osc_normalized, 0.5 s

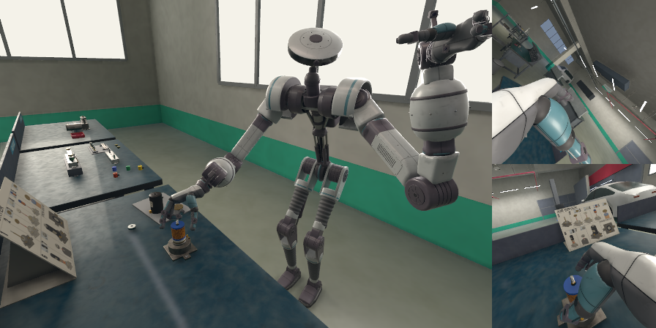R 841 -112 110, 55 43 -72, 67 -73 7, 63, tips 21 1 153, 21 115 155, 9 54 92. L 556 523 741, 94 -35 -2, -35 -93 -13, 119, tips 21 13 152, 30 -130 154, 6 -130 154. Base. Camera 1276 626 667, -69 -63 -35, -67 74 0

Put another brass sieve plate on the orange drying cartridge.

[-0.172, -0.157, 0.126, -0.003, 0.018, -0.047, -0.06, 0.000, 0.000, 0.000, 0.000, 0.000, 0.000, 0.000, 0.000, 0.000, 0.000, 0.000, 0.000, 0.000, 0.000, 0.000, -1.00, 0.000, 0.000, 0.000, 0.000, 0.000, 0.000, 0.000, 0.000, 0.000, 0.000, 0.000, 0.000]
